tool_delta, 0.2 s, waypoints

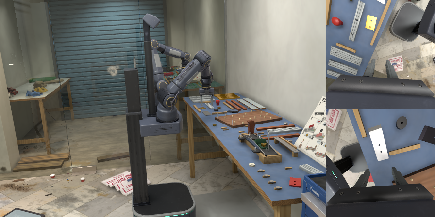R 298 544 2283, 0 100 0, 100 0 -7, 64. L 171 427 2614, 0 100 0, -90 0 -45, 30. Base. Camera 1499, -1 24 97, 100 6 0

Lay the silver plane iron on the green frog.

R542504526500500485500 L500500500500500500500 B500500500
